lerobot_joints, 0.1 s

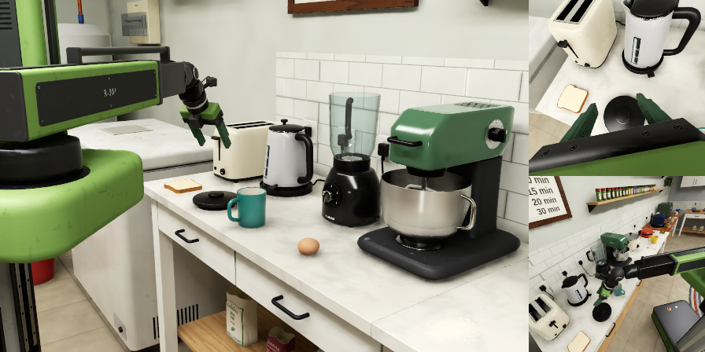R joints -90 152 -10 -55 -163, 92 831 199, 14 56 -82, 97 -24 0, 78. Torso joints 694. Camera 534 -661 506, -18 95 -26, 98 19 0
{"j1.pos": -89.6, "j2.pos": 151.7, "j3.pos": -9.6, "j4.pos": -55.2, "j5.pos": -163.2, "grip.pos": 71, "t1.pos": 694.4}

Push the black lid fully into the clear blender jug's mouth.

{"j1.pos": -89.6, "j2.pos": 152.6, "j3.pos": -9.5, "j4.pos": -55.3, "j5.pos": -163.3, "grip.pos": 71, "t1.pos": 666.5}
